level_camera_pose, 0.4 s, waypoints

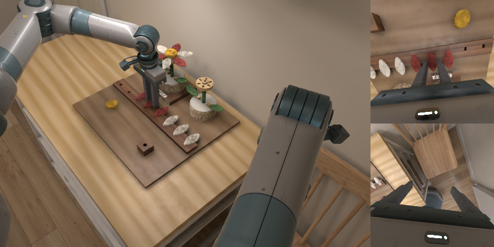R 161 585 312, 0 100 0, 8 0 -100, 128. L -120 819 857, 0 100 0, -65 0 76, 30. Base. Camera 862, 0 74 67, 100 0 0
R540646328500600500508500400128 L470705464500600500435500576030 B500500500

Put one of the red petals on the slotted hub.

L469695462500600500426500567020
